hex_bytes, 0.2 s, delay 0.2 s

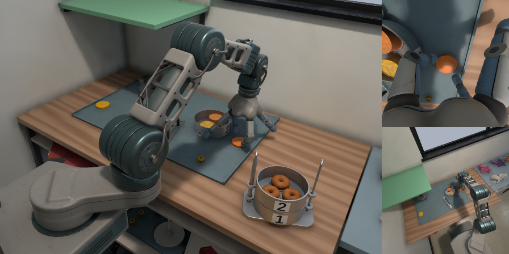R 180 626 905, -5 100 -1, 26 0 -97, 55, tips 0 -37 158, 124 0 138, 0 37 157, -124 0 138. Base. Camera 667, 1 55 84, 100 -2 0

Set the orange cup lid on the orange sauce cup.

80881189680080080098C800800800800800800800800800800800800800800800
